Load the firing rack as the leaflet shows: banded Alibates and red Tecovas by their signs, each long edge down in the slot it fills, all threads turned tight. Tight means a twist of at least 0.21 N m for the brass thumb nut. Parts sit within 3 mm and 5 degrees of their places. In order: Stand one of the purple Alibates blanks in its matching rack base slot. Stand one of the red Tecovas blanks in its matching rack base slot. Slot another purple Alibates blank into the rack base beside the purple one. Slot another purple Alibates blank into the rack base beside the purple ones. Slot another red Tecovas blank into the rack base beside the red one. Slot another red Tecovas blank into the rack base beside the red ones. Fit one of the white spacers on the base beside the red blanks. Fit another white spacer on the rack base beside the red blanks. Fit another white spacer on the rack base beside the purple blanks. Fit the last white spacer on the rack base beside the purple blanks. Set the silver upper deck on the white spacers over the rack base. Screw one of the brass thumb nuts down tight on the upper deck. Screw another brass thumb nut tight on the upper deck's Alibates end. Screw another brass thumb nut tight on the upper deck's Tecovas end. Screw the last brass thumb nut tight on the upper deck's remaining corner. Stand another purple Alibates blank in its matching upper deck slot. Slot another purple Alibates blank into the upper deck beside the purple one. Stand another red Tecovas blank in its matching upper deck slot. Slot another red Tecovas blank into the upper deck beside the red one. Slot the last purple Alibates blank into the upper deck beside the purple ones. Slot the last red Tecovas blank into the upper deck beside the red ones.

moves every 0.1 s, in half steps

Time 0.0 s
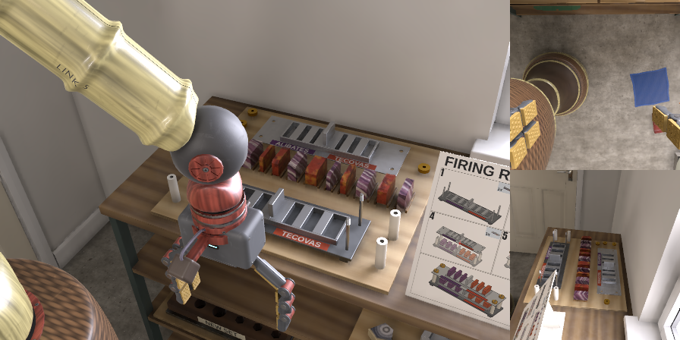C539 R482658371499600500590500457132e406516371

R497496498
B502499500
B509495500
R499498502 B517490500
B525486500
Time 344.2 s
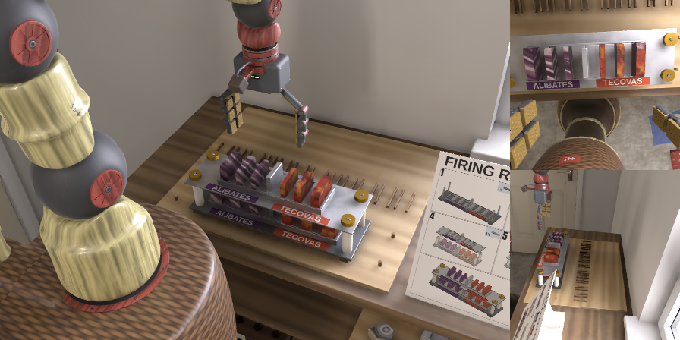C539 R493667480500600500589500454132e449521423

done
